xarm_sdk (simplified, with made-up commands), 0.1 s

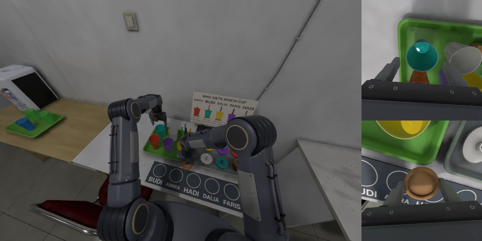R 395 81 87, 0 0 -100, 37 -93 0, 71. L 610 345 134, 0 0 -100, 0 -100 0, 90. Base. Camera 53 24 789, 69 19 -70, 27 -96 0
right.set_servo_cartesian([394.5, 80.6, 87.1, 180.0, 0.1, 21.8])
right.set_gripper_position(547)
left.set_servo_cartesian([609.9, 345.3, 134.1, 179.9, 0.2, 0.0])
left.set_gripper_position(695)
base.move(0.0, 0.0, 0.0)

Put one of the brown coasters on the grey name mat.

right.set_servo_cartesian([377.0, 132.1, 78.7, 180.1, 0.3, 22.6])
right.set_gripper_position(502)
left.set_servo_cartesian([610.0, 344.9, 134.1, 180.0, 0.2, 0.0])
base.move(-0.1, 0.0, 0.0)
